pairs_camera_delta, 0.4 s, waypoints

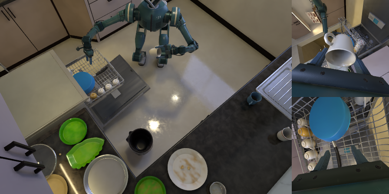R -523 -329 1751, -9 77 63, -59 -55 59, 65. L 96 -380 1617, -97 4 25, 15 89 42, 76. Base. Camera 2158, 0 -43 -90

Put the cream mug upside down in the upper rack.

R: position x=+118 y=-6 z=-18 rotation rx=-0.1 ry=+21.5 rz=-18.4 grip=+32 | L: position x=-17 y=+4 z=-16 rotation rx=+5.8 ry=-7.4 rz=+2.0 grip=-10 | base forward=+0 left=+0 turn_left=+0.0
